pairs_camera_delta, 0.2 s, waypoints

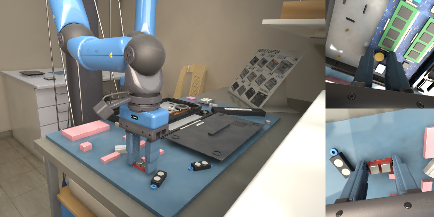R -44 114 471, -5 95 30, -78 -23 58, 42. L -88 20 716, -5 95 30, 90 17 -40, 22. Base. Camera 277, 5 -95 -30

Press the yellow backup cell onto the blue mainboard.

R: position x=+0 y=+0 z=+0 | L: position x=+0 y=-3 z=-1 rotation rx=-0.1 ry=+0.0 rz=+0.0 | base forward=+0 left=+0 turn_left=+0.0
